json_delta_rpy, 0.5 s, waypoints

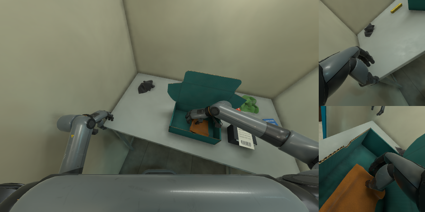R 455 -226 32, 0 0 -100, 30 96 0, 31, tips 17 23 123, 26 71 124, 6 71 124, -15 71 121. L 417 318 92, 0 -1 -100, -96 29 -1, 44, tips 17 -17 123, 26 -77 125, 6 -77 124, -15 -77 121. Base. Head 0 54. Camera 123 0 685, 58 0 -81, 0 -100 0

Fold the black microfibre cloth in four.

{"right": {"position": {"x": -2.6, "y": 40.3, "z": 125.3}, "grip": 0.38, "thumb": {"thumb_x": 0.0, "thumb_y": -1.8, "thumb_z": 0.0}, "index": {"index_x": 0.0, "index_y": 1.8, "index_z": 0.0}, "middle": {"middle_x": 0.0, "middle_y": 2.2, "middle_z": 0.0}, "ring": {"ring_x": 0.0, "ring_y": 2.2, "ring_z": 0.0}}, "left": {"position": {"x": 0.0, "y": -0.1, "z": 0.2}, "thumb": {"thumb_x": 0.1, "thumb_y": 0.2, "thumb_z": 0.0}, "index": {"index_x": -0.3, "index_y": 0.0, "index_z": 0.0}, "middle": {"middle_x": 0.0, "middle_y": -0.5, "middle_z": 0.0}, "ring": {"ring_x": 0.4, "ring_y": 0.0, "ring_z": 0.0}}}
